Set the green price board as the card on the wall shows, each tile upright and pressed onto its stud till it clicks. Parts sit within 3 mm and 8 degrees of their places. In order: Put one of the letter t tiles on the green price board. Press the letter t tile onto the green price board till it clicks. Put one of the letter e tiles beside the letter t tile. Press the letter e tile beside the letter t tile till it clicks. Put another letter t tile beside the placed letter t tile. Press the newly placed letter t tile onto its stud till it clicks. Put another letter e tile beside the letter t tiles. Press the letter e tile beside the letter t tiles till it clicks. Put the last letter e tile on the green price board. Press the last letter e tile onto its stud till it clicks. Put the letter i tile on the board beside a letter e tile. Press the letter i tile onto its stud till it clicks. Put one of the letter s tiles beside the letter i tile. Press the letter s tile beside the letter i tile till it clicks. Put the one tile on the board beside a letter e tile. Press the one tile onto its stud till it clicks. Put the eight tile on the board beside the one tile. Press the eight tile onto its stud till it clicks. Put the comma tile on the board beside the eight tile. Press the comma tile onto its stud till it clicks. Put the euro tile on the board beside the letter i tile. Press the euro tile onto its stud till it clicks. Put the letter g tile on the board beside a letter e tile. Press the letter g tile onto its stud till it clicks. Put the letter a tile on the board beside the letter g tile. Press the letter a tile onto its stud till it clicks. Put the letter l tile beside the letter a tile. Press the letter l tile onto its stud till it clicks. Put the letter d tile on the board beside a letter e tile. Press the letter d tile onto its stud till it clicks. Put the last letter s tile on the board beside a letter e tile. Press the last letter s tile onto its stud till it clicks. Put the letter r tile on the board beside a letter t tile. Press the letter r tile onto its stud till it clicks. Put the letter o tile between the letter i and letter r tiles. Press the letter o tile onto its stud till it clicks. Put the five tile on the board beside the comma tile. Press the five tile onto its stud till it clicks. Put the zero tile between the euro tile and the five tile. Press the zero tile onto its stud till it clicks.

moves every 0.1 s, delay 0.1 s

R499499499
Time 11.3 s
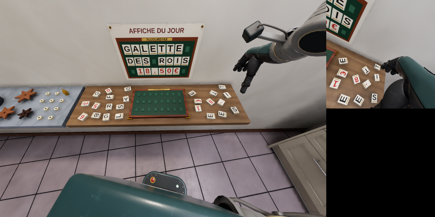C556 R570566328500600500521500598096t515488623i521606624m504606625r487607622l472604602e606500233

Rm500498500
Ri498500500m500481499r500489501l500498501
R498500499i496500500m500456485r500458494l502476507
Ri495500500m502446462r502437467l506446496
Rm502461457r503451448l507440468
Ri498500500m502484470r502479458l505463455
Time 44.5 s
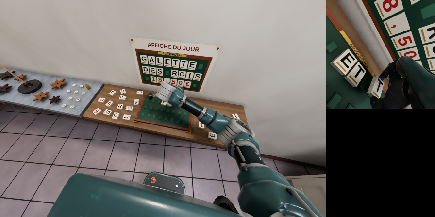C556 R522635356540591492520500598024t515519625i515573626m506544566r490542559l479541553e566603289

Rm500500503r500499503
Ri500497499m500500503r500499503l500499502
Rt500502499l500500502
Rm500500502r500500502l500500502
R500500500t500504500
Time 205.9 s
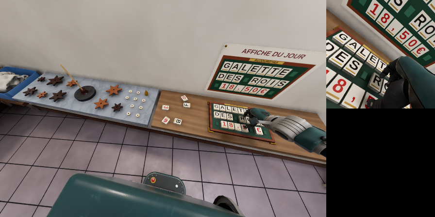C556 R615634321503599512521487597034t519512626i515580625m506543574r490540566l479539559e624556216

R456496525499490496500t495502499
R449498530498489495500t496502499
R446499532497488494500e496500552
R445499532497488494500e492498555
R446499532498488495500e487500555
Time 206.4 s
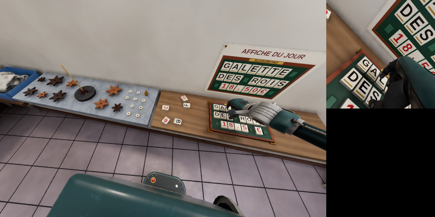C556 R593632335509599510502490599033t515514625i515580625m506543574r490540566l479539559e624557237

R446500532498488495500e483502554
R446500532498488494500e478501555
R446499532498488494500e475499552
R446499531499488494500e470498551
R446503531500488494500e466501548
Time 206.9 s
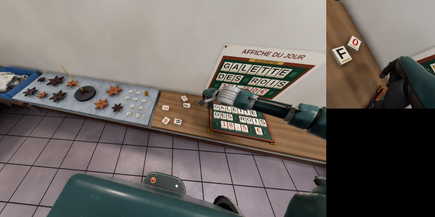C556 R562632355518598508477496597033t515514624i515580625m506543574r490540566l479539559e611557273

R447507531499488494500e462502546
R454512527499490495500e463507538
R465517519500493496500e470510527
R479515511501495498500
R491509503
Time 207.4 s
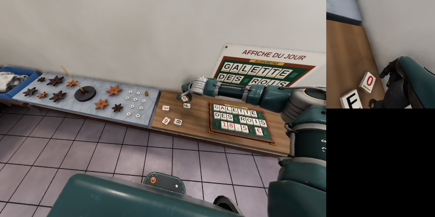C556 R540637369525596510460501592033t515514624i515580625m506543574r490540566l479539559e596559290

hold
hold
hold
hold
R499500500
hold
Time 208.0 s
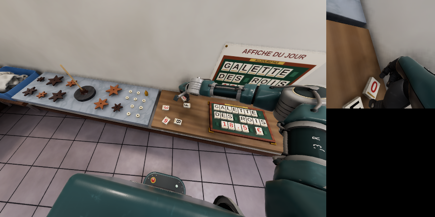C556 R538639370525596511458500591033t515514624i515580625m506543574r490540566l479539559e594560291

hold
hold
R499504498
R499509498
R499510498
R499507499t500502500i500497500
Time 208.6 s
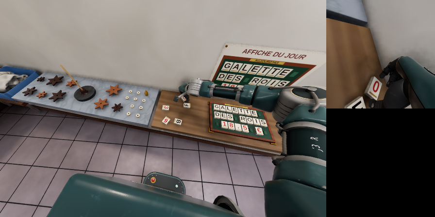C556 R538641370525596511458500591033t515514624i515580625m506543574r490540566l479539559e593562291

R499504499t500505500i500495500
Ri500495500
Rt500504500i501495500
Rt500508499i501491499m500500499
Rt502528493i504471492m500500497r500501498l500500498
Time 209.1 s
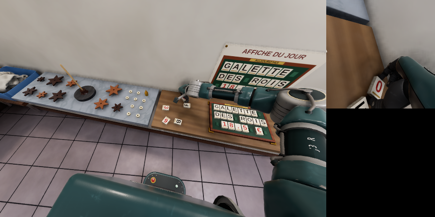C556 R538643370525596512458500591026t515518624i515576626m507543574r490540566l479539559e593563291

R499500499t503534489i505465488r500500497
R499492498t503527492i504472491m500500497r500500497l501500497
R500483497t502523494i503477493m500500497r500500497
R508477493500502500500t501515497i501484497m500500497r500500497l501500498
R519478486500505500500t500506499i500493499m500500497r500500497l500500498e519485485
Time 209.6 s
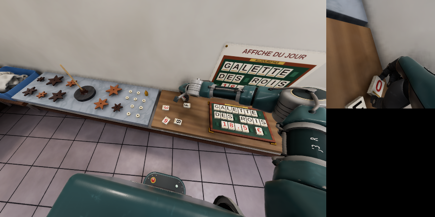C556 R539638369525596511458500591021t515521624i515572625m507543570r490540562l479540556e596560289

R533483476500508500500t500503500i500496500m500500497r500500497l500500498e527486476
R543488469500510500500r500501498l500501498
R548493466500510500500m500501499l500501499
R548497466500511499500m500501501r499501500l500501500
R547500466499511499500t501504499i501496499r499501501l500500501e527497459
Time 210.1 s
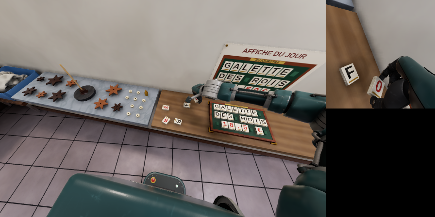C556 R560631355526596508474499597024t515520625i515573626m507544566r490541559l479541553e612556271

R547500466499511500500t501503499i501497499m500500502r500500502l500499502e524497457
R548499466500511500500i500498499m500500502r500500502e522497454
R548500465499511500500t500505499i500496499m500500502r500500502l501499502
R548499466499511499500t500506499i501494499m500500501l501500501
R548500466500511499500t500509499i501491499m500500498r500501498l500501499
